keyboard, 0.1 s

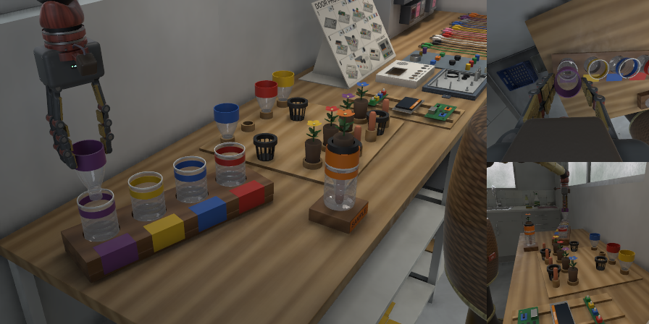R -278 392 805, 1 100 0, 79 -1 62, 56. Base. Camera 614, -1 47 88, 100 3 0

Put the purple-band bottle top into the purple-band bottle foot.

> f11 x2
